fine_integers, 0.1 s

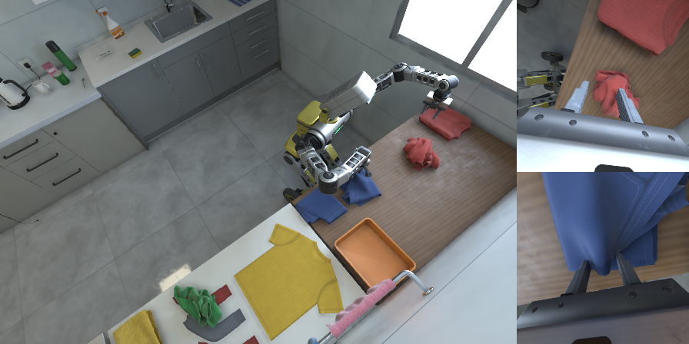R 306 -89 43, 0 0 -100, -27 -96 0, 48. L 435 377 202, 0 0 -100, 100 1 0, 51. Base. Camera 507 -866 1345, -43 29 -86, 73 67 -14
30608,-8854,4302,-31083,4268,58,4759,43544,37653,20205,22081,22268,17,5084,0,0,0

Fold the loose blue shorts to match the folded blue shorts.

30499,-9047,4302,-31096,4257,60,4459,43540,37642,20213,22082,22268,20,5084,1,-5,0
